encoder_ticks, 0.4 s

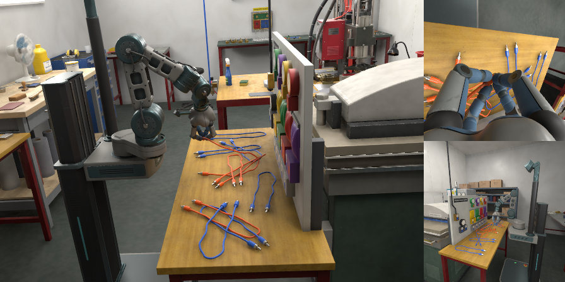R joints 44 -48 -13 147 -36 41 -20, 361 59 961, -5 44 -90, 65 69 31, 8, tips 0 -19 154, 7 0 156, 0 8 157, -19 0 155. Torso joints 583. Base. Camera 521 -1462 1522, -8 93 -36, 100 5 -7
2545,1502,1901,3719,1638,2515,1816,8,0,-19,154,7,0,156,0,8,157,-19,0,155,583,0,0,2048

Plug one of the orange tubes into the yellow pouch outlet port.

2698,1174,1832,3724,1805,2369,2139,0,0,14,129,-41,0,100,0,-41,100,29,0,110,584,0,0,2048
